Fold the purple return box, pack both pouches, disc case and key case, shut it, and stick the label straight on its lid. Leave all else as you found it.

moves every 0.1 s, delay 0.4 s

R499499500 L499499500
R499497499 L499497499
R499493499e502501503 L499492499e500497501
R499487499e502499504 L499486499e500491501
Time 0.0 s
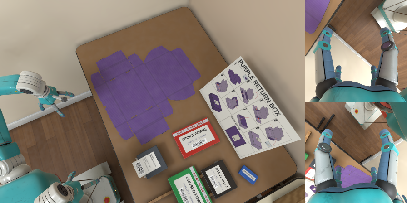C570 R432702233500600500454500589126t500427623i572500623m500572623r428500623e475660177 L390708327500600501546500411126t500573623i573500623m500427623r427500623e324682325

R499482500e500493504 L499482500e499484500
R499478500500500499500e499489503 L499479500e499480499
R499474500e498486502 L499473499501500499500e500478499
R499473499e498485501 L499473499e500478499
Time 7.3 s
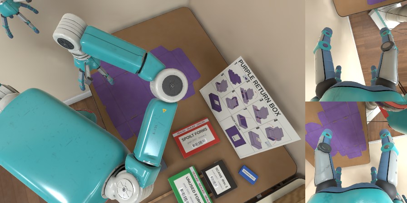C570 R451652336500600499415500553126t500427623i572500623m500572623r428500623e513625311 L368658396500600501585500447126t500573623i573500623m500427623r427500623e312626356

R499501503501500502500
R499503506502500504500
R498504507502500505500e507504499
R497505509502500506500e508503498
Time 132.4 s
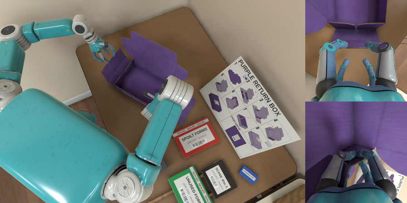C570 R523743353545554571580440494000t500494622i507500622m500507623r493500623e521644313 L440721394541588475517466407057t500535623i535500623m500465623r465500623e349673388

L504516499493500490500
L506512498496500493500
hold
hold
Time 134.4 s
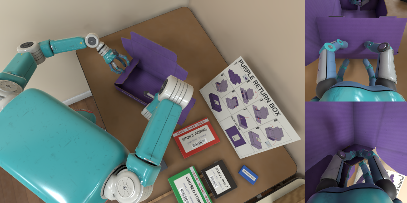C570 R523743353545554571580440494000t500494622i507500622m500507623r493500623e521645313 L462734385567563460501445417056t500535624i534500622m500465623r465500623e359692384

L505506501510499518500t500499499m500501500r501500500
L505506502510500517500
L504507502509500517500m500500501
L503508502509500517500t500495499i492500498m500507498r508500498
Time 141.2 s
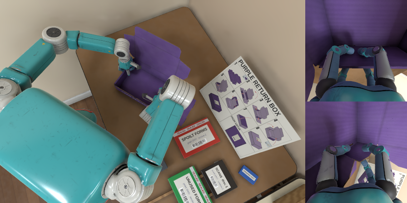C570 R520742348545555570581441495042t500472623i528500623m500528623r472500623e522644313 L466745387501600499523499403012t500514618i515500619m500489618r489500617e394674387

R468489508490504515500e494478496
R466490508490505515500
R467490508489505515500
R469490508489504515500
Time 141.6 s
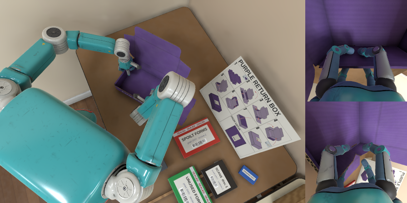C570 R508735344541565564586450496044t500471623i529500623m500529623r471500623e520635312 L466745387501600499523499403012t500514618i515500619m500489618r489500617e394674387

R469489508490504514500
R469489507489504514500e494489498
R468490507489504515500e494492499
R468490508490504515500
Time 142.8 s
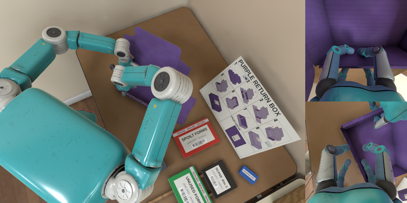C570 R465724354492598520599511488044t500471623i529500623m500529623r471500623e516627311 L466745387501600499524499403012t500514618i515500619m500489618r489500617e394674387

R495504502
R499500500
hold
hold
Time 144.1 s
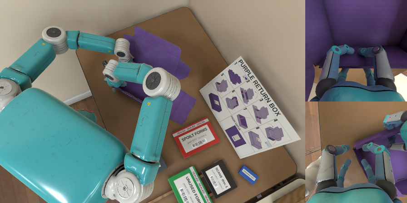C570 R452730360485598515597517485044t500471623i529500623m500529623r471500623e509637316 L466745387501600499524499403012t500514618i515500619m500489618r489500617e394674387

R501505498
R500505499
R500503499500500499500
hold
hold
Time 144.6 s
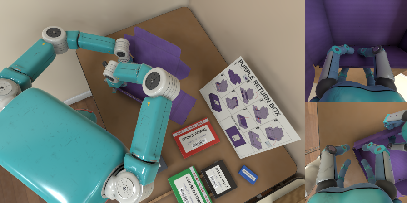C570 R453731359486598516598517486044t500471623i529500623m500529623r471500623e509637316 L466745387501600499524499403012t500514618i515500619m500489618r489500617e394674387

hold
R499501500
R500504500
R500506499
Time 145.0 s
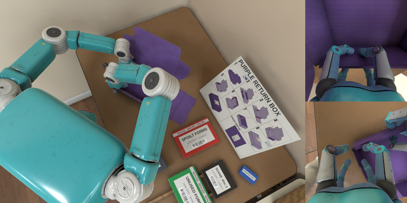C570 R453733359486598516598516486044t500471623i529500623m500529623r471500623e508638317 L466745387501600499524499403012t500514618i515500619m500489618r489500617e394674387

R500508498
R500510498i501500502
R500510497
R500511496i503500504
R500512496
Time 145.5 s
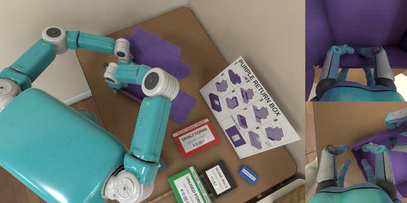C570 R453733360486598517598516486044t500471623i528500622m500529623r471500623e508638317 L466745387501600499524499403012t500514618i515500619m500489618r489500617e394674387

R500512496i504500505
Ri504500506
R500512496i505500506
Ri506500507
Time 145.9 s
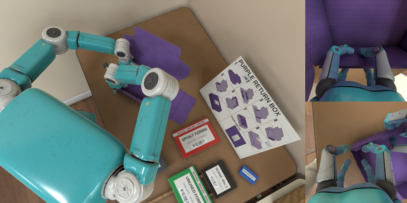C570 R453734360486597519598517487044t500471623i527500620m500529623r471500623e508638317 L466745387501600500524499403012t500514618i515500619m500489618r489500617e395674387

Ri507500507
Ri508500507
Ri509500506
Ri510500506
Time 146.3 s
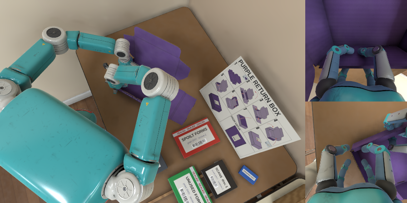C570 R453734360486597520598517487044t500471623i526500620m500529623r471500623e508638317 L466745387501600500524499403012t500515618i516500619m500489618r489500617e395675387

hold
R500510495i511500506 Lt500492496i483500490m500512492r513500493
R500505495i513500506m500501500r499500500 Lt500502501i496500498m500499500r499500500
R504495497496498500500t500491500i522500504m500509500r491500500 Lt500513504i510500503m500485505r485500505
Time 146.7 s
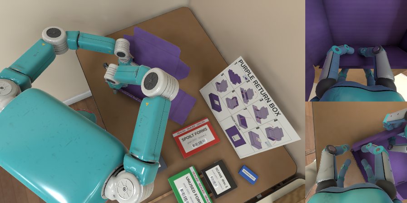C570 R453734360486597520598517487044t500471623i526500622m500529623r471500623e508638317 L466745387501600500524499403012t500515618i516500619m500489617r489500617e395675387

R510484498497496500500t500483500i533500500m500517500r482500500 Lt500515504i515500504m500480506r480500506
R523477499499492501500t500476500i532500496m500524500r476500500 Lt500514503i517500504m500481505r481500505
R538477497501487501500t500481500i515500496m500521500r479500500 Lt500506501i509500502m500490502r490500502
R547481496501484501500i502500498 Lm500497500r497500500
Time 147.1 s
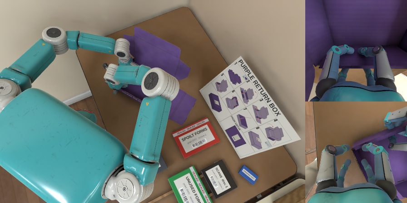C570 R453733359486597519598516487045t500471623i529500625m500529623r471500623e508637316 L466745387501600499524499403015t500516619i516500619m500488618r488500618e395675387

R550483496501484501500i496500499 Lm500499500r499500500
R549484495501487502500 L499496499499500499500t500503500i503500500m500496500r496500500
R550486492500492504500 L498489498499500497500
R548490488499499506500e538504467 L497480496497500495500t500503500r497500500
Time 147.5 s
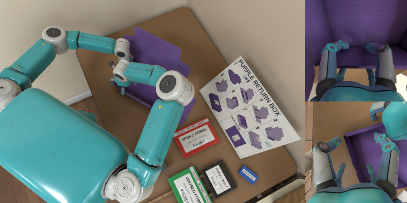C570 R466725359483597516599517502094t500446624i561500624m500553624r447500624e520634312 L466745387501600499524499403049t500531623i531500623m500469623r469500623e394674387

R547494485499507508500e535505465 L497472493496500493500t500501500m500499500r499500500
R543497483498512510500e532508464 L501470488495499491500t500508500i508500500m500492500r493500500
R540499482498514510500e529508462 L510472482493499489500t500507500m500493500r493500500
R539499483498515510500e524508464 L521481476492500488500
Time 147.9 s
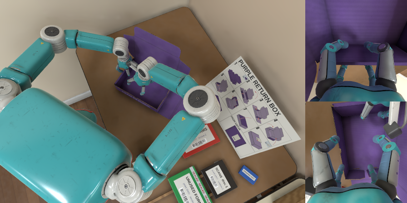C570 R488719356476596514596522517100t500444623i557500623m500557623r443500623e539635299 L465742387504600498524497403054t500534623i534500623m500466623r466500623e393674388

R539499483497515510500 L531489470492500487500
R538499483497514510500 L533499469493500488500
R539499483498515510500 L529509474494500490500
R538499483498515510500 L520518482496500493500
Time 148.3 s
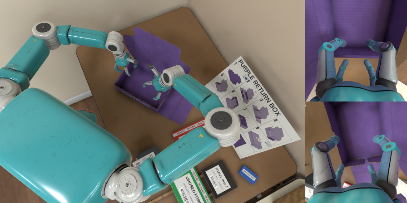C570 R505718350466593517594534502100t500444623i557500623m500557623r443500623e554637283 L467731382516598491524487404066t500540623i539500623m500461623r461500623e386671390

R538501482498514510500 L510526490
R536506483499513511500 L504530496
R534511484500511512500 L502530498500500499500
R529517486502507512500 L501524499
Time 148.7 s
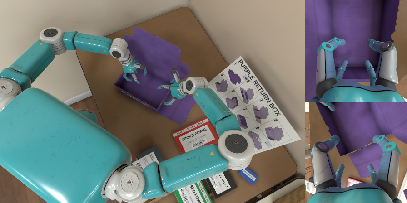C570 R525718342456587523584549477100t500444623i557500623m500557623r443500623e562642267 L482731369534592479520471406069t500541623i541500623m500459623r459500623e391676388

R523522488505504512500 L500517499
R517525490506502511500 L500509500
R515526491506500510500e500529498
R511523492505500509500e499525501
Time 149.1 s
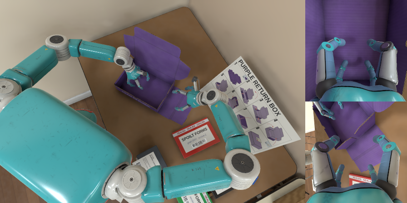C570 R540722335446579531569562462100t500444623i557500623m500557623r443500623e566648253 L484744367536591478519470407069t500541623i541500623m500459623r459500623e394684384

R508516495504500506500 Lm500498500
R504508497503500503500
hold
L499500499r499500501
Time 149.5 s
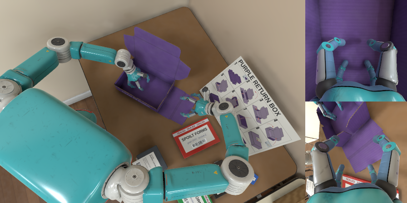C570 R548733330435566538557575466100t500444623i557500623m500557623r443500623e567661249 L485747367536591479519470406068t500541623i541500623m500460623r459500623e394686383

Lm500497501
hold
L499502499
L499505499m500497500
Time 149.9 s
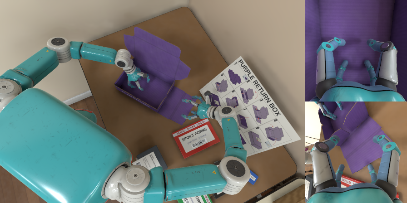C570 R549736329432562541553579469100t500444623i557500623m500557623r443500623e566666249 L485747367536591479519470406068t500541623i541500623m500460623r459500623e394686383

L499508499m500496500r498500500
L499509499
L499510499
L499511499
Lr497500502
Lm500496502
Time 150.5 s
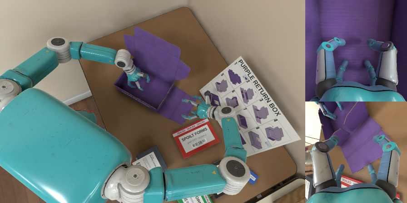C570 R549736329433562541553579469100t500444623i557500623m500557623r443500623e566666249 L485748367536591479519471406069t500541623i541500623m500459623r459500623e394686383

Lm500495502r497500503
hold
Lm500495502
R501501501500500501500
R502504501 L499512499m500494502
R503509501501499503500 Lr496500503
R503513501501499504500
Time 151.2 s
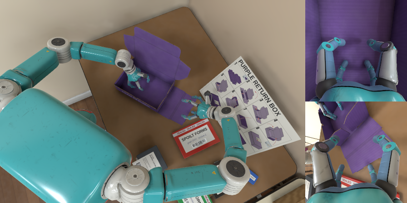C570 R549736329433562541553579469100t500444623i557500623m500557623r443500623e566666249 L485748367536591479520471406069t500541623i541500623m500459622r459500622e395686383

R501511502501499503500
R497504504501500502500 Lm500493502
R495501504 L499512499r495500502
R493500504500500501500
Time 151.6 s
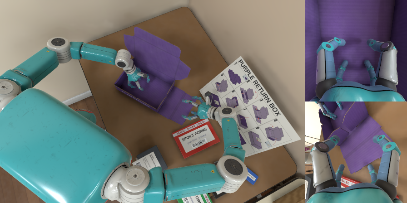C570 R550739329430559541551581470100t500444623i557500623m500557623r443500623e566668250 L485748367536591479520471406069t500541623i541500623m500459623r459500623e395686383

R494500504
R494501504 Lm500492502
R494501504m500498501
R494502503501499502500 Lm500492501r494500502
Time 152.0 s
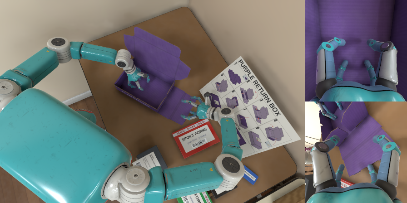C570 R549741330429557541549582471100t500444623i557500623m500557623r443500623e565672251 L485747367535591479520471406069t500541623i541500623m500459623r459500623e395686383

R495502503m500496502 Lm500491501
hold
Ri499500500m500495502
R496502502502500504500t500503500i495500500m500492502r504500500
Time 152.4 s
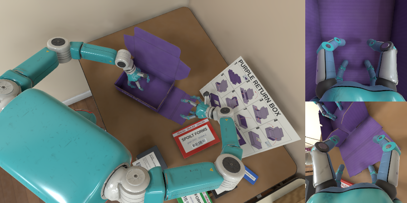C570 R548740331430558541550581470103t500444623i557500623m500560622r443500623e565671252 L485747367535591480520472406068t500541623i541500623m500460623r459500623e395686383

R497502501504500507500t500506500i490500500m500487501r510500500 Lm500490501r493500502
R498501501504499508500t500506500
R497500502504499507500
R497500502503499506500i498500501m500489502
